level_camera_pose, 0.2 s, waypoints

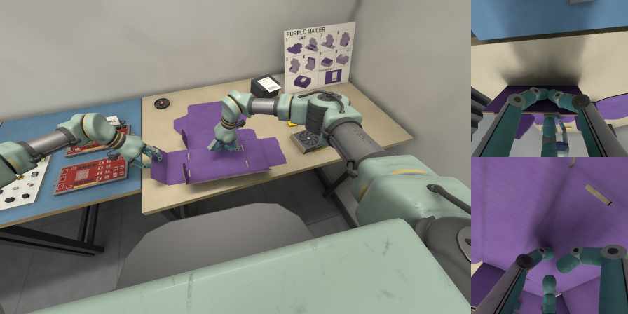R -64 612 465, -26 97 -5, 21 1 -98, 10, tips 0 0 145, 16 10 109, -17 9 108. L -313 585 387, 46 88 9, -60 24 76, 1, tips 0 5 146, 8 -5 146, -9 -6 148. Base. Head -13 55. Camera 629, 0 82 57, 100 0 0
R484653366474597495521501402010t500500500i500500500m500500500 L422646347546588509440524576001t500500500i500500500m500500500 B500500500 E500500

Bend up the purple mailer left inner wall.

R484656366475597495520500402023t500480509 L423644347544589509439523576000t500490495i496503498m512508493 E501500
